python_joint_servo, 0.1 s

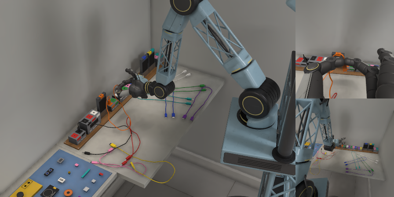R joints 19 40 7 134 5 -66 79, 741 -173 1041, 91 -27 -32, -25 -96 9, 0, tips 0 -12 158, 30 103 172, 0 7 161, -30 103 172. Torso joints 592. Base. Camera 116 1435 2290, 22 -76 -61, -96 -27 -2
arm.servo_j([0.338, 0.706, 0.126, 2.347, 0.079, -1.154, 1.377])
arm.gripper.move(0.000)
arm.move_thumb(0.000, -0.012, 0.158)
arm.move_index(0.030, 0.103, 0.172)
arm.move_middle(0.000, 0.007, 0.161)
arm.move_ring(-0.030, 0.103, 0.172)
torso.move(0.592)
base.move(0.000, 0.000, 0.000)

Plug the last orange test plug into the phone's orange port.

arm.servo_j([0.304, 0.854, 0.150, 2.229, 0.147, -1.413, 1.445])
arm.move_thumb(0.000, 0.005, 0.147)
arm.move_index(0.030, 0.102, 0.172)
arm.move_middle(0.000, -0.020, 0.140)
